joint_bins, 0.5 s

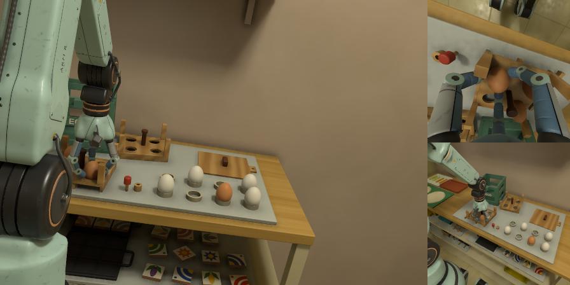R joints 4 4 127 1 39 -80, 339 -25 50, 0 0 -100, 26 97 0, 38, tips 0 -27 146, 23 13 147, -23 13 146. Torso joints 209. Base. Camera -518 -192 488, 93 -13 -35, -7 -98 18

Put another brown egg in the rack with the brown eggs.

128 128 128 128 128 128 76 128 121 129 136 133 130 120 132 130 128 128 128 128
